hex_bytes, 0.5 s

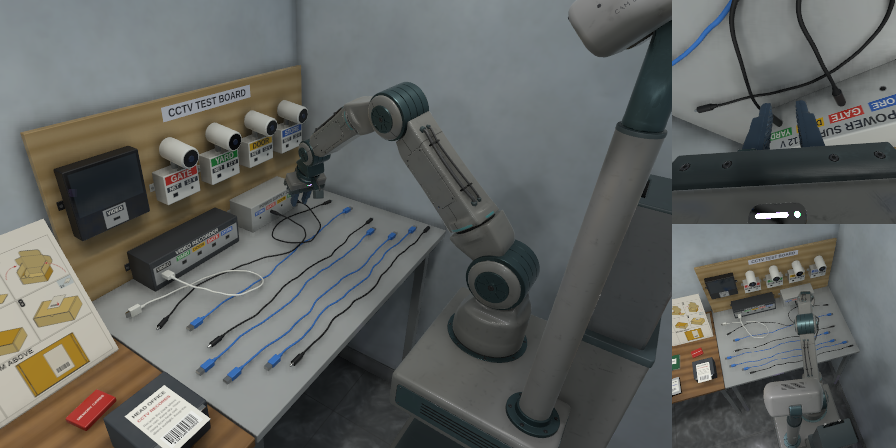R -94 642 1230, -23 89 40, -87 0 -49, 25. Base. Camera 717, 1 51 86, 100 -3 0

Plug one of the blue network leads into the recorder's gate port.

81D5BE8069FA855BECBE6800800800
